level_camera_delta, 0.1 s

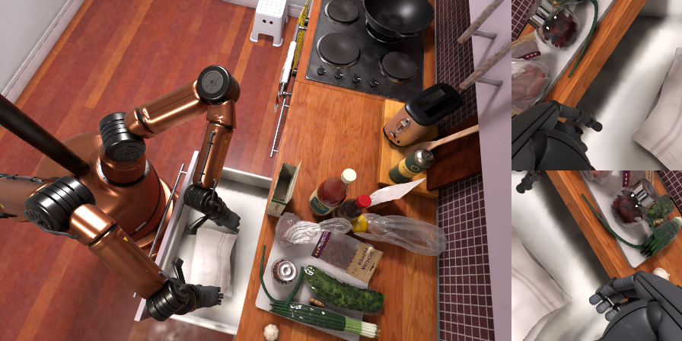R -101 909 -20, -25 97 2, 97 25 -5, 45, tips 13 11 105, 18 68 105, 4 68 105, -11 68 102. L -47 944 180, -19 98 7, -92 -20 33, 49, tips 9 7 104, 17 -73 105, 5 -37 58, -9 -35 52. Camera 1833, 5 93 37, 100 -6 0

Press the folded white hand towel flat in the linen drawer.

R500500500500500500501t500500500i500500501m500500500 L497527507493493497499t500499500i499500500m500500500r500501499
